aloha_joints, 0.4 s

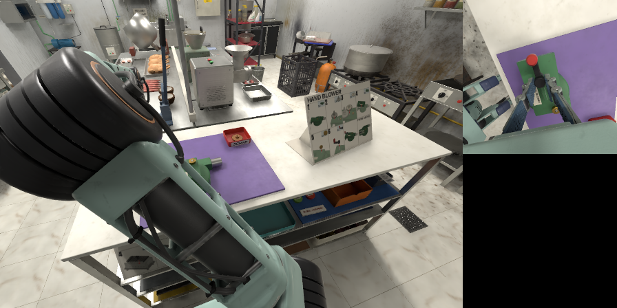R joints -62 35 -55 89 30 72 92, 504 211 146, 1 0 -100, 100 0 1, 25. Torso joints 305. Base. Camera 0 108 589, 71 -24 -66, -31 -95 0
[-1.075, 0.611, -0.968, 1.545, 0.522, 1.256, 1.601, 0.18, 0.305, 0.000, 0.000, 0.000]

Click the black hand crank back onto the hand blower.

[-1.066, 0.627, -0.955, 1.559, 0.534, 1.232, 1.593, 0.00, 0.305, 0.000, 0.000, 0.000]
